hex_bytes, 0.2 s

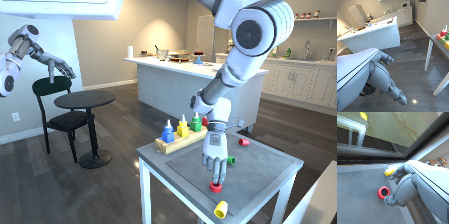R 166 426 528, -1 100 0, -20 0 -98, 49, tips 15 15 125, 23 79 125, 5 79 125, -11 40 66, -27 38 60. L -524 201 963, 29 95 -13, -49 3 -87, 96, tips 15 12 123, 26 -105 124, 5 -106 125, -16 -106 122, -40 -102 103. Base. Camera 1347, 0 37 93, 100 -1 0

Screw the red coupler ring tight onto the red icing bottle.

7FC8058098008008007D6800800800800800800800800800800800800800800800800800800800800800000800800800800800800800800800800800800800800800800800800
